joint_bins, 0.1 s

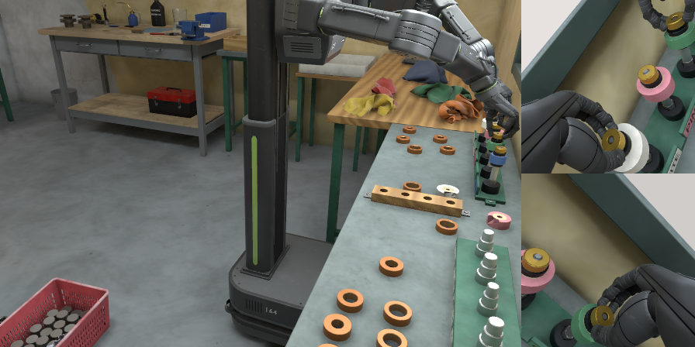R joints 85 22 -109 84 49 -56 80, 609 -53 141, -1 0 -100, 100 3 -1, 19, tips 12 23 104, 20 54 105, 5 55 105, -8 34 48, -18 34 44. L joints 96 34 -126 86 70 -27 43, 607 146 138, -2 1 -100, -90 44 2, 19, tips 13 -25 104, 20 -57 105, 5 -55 104, -8 -34 49, -18 -33 44. Torso joints 779. Base. Camera 442 -1351 563, -35 83 -43, 92 39 0

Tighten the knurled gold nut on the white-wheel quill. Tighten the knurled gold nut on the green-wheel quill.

129 116 125 116 138 111 152 12 129 130 128 128 128 128 128 128 128 128 128 128 128 128 128 112 131 153 115 160 110 60 14 128 124 126 128 131 127 128 130 127 128 128 128 128 128 128 128 128 128 128
